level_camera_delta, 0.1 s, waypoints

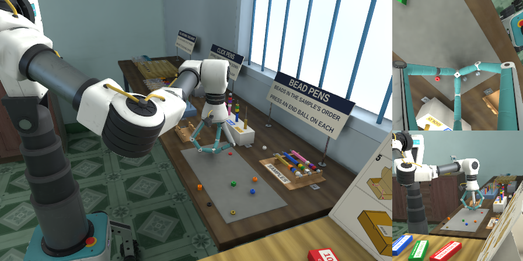R 59 512 789, 0 100 0, -67 0 74, 10, tips 0 -12 167, 9 5 167, -10 6 167. Base. Camera 506, 0 46 89, 100 0 0

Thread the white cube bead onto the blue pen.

R524448543500500500490t500501499i496498498m504498498 B500501500
